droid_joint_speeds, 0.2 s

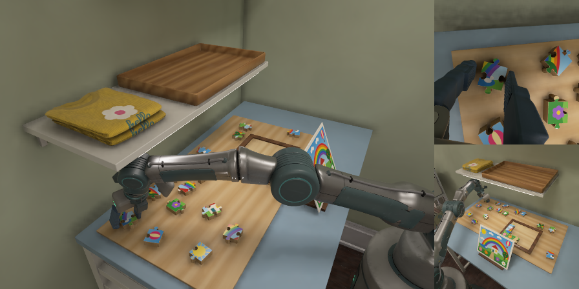R joints -39 67 30 -18 69 -127, 720 472 28, 38 -6 -92, -16 -99 0, 57. Torso joints 18. Base. Camera 80 747 694, 60 -59 -54, -71 -71 -1

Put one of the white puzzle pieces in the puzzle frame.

[0.00, 0.01, -0.01, 0.00, 0.02, 0.00, 0.81, 0.000, 0.000, 0.000, 0.00]
